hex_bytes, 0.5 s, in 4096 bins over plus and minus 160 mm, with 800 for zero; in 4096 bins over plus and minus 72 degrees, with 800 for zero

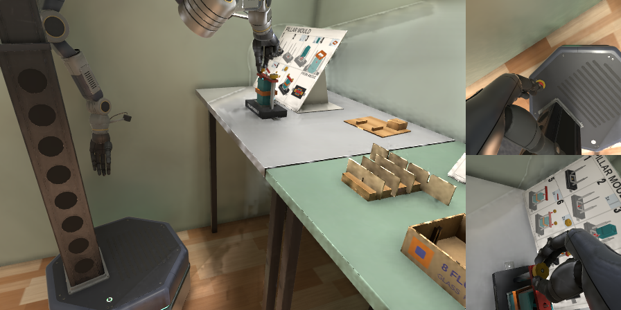R 98 167 1048, 0 100 0, 38 0 93, 18, tips 15 31 123, 24 62 125, 6 66 125, -9 40 60, -21 40 54. L -481 546 1007, 26 69 -68, 40 -72 -57, 96, tips 15 12 123, 21 -106 124, 4 -106 125, -13 -107 122, -28 -104 102. Base. Camera 1109, 1 43 90, 100 -1 0

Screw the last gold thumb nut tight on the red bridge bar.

8068137F980580DE41F507F175F8437FE8488127FF83F8117F48017EF7F280A7D68017FC7FE800800800000800800800800800800800800800800800800800800800800800800
